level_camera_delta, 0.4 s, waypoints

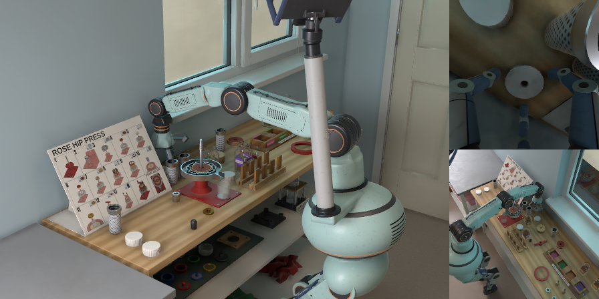R -234 1016 2226, 1 100 1, -46 1 -89, 89, tips 0 -52 147, 45 26 147, -46 26 147. Base. Camera 1041, 0 39 92, 100 -1 0

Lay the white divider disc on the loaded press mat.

R500513500500500500501t500500500i500500500m500500500 B500500500
